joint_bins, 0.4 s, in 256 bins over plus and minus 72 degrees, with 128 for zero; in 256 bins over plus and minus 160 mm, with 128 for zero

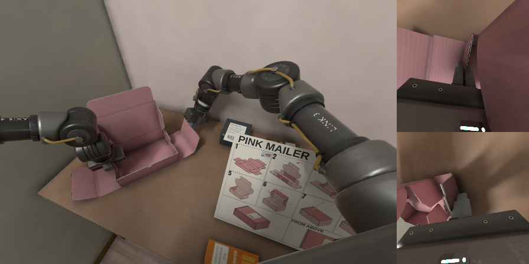R joints 91 9 -117 51 -50 36 -53, 662 -95 43, -5 42 -91, 27 -87 -42, 0. L joints 94 28 -115 107 -68 -24 3, 558 232 31, 36 10 -93, 27 -96 0, 2. Torso joints 696. Base. Camera 126 -19 593, 68 -15 -72, -22 -98 0

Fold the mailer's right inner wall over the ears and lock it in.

124 142 148 147 136 120 135 134 128 128 128 128 128 128 128 0 128 128 128 128
